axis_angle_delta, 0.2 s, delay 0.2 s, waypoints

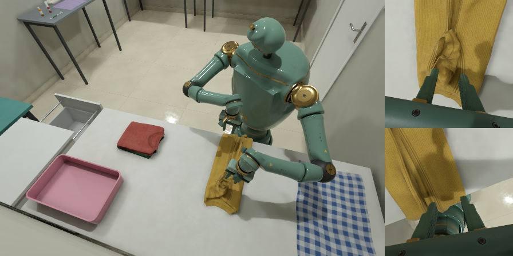R 329 44 102, 0 0 -100, 45 -89 0, 40. L 506 262 92, 17 -20 -97, -46 85 -26, 36. Base. Camera 858 490 964, -34 -52 -78, -81 58 -3

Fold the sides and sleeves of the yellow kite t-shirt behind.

right position: 0.0 0.0 0.0
left position: 2.7 -2.7 -0.6; rotation: 0.71 0.59 -0.39 9.9; gripper: 3.0
base: 0.0 0.0 -0.1
